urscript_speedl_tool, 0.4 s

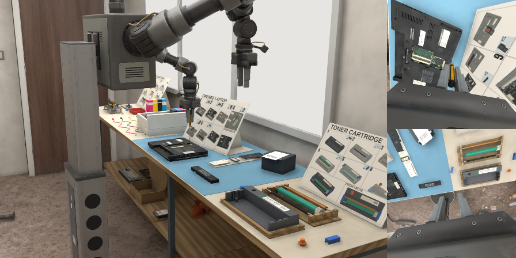R 194 216 1611, 0 100 0, 48 0 -88, 30. L -18 503 2242, 0 100 1, 83 0 55, 14. Base. Camera 1457, 0 24 97, 100 0 0

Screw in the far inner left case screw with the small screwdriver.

speedl(in_tool([0.000, 0.000, 0.000, 0.00, 0.00, 0.00]), a=5) # right
rq_move(186) # right
speedl(in_tool([0.004, -0.003, -0.002, 0.00, -0.02, 2.16]), a=5) # left
rq_move(255) # left
set_base([0.000, 0.000, 0.000])
